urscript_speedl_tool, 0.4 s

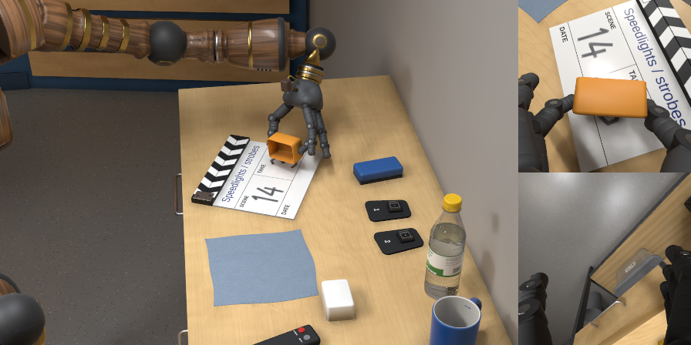R -334 1027 798, 0 100 0, 64 0 77, 126, tips 0 -75 145, 23 74 147, 0 74 147, -23 74 147. L 43 1060 1608, -30 77 -56, -78 14 62, 67, tips 0 49 145, 23 -78 145, 0 -36 147, -23 -89 140. Camera 1122, -1 58 82, 100 2 0

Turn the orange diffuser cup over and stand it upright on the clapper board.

speedl(in_tool([0.000, 0.000, 0.000, 0.00, 0.00, 0.00]), a=5) # right
rq_move(0) # right
set_thumb([0.000, 0.000, 0.000]) # right
set_index([0.000, 0.000, 0.000]) # right
set_middle([0.000, 0.000, 0.000]) # right
set_ring([0.000, 0.000, 0.000]) # right
speedl(in_tool([-0.031, 0.049, 0.027, -0.09, 0.03, -0.41]), a=5) # left
rq_move(148) # left
set_thumb([0.000, 0.000, 0.000]) # left
set_index([0.000, 0.000, 0.000]) # left
set_middle([0.000, 0.000, 0.000]) # left
set_ring([0.000, 0.000, 0.000]) # left
